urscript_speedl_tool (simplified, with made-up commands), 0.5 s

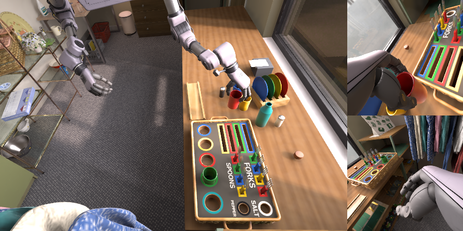R -385 578 700, 70 69 19, 14 14 -98, 26, tips 15 26 125, 22 67 125, 5 67 125, -13 68 122, -33 68 109. L 244 638 631, -5 100 3, -81 -6 58, 51, tips 14 -12 124, 23 -77 126, 5 -79 125, -12 -43 56, -28 -40 51. Base. Camera 851, -7 77 64, 100 9 0

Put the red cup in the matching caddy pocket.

right: speedl(in_tool([0.000, 0.000, 0.000, 0.00, 0.00, 0.00]), a=5)
right: rq_move(186)
right: set_thumb([0.000, 0.000, 0.000])
right: set_index([0.000, 0.000, 0.000])
right: set_middle([0.000, 0.000, 0.000])
right: set_ring([0.000, 0.000, 0.000])
right: set_little([0.000, 0.000, 0.000])
left: speedl(in_tool([0.000, 0.000, 0.000, 0.00, 0.00, 0.00]), a=5)
left: rq_move(159)
left: set_thumb([0.000, 0.000, 0.000])
left: set_index([0.000, 0.000, 0.000])
left: set_middle([0.000, 0.000, 0.000])
left: set_ring([0.000, 0.000, 0.000])
left: set_little([0.000, 0.000, 0.000])
set_base([0.072, -0.047, -0.439])
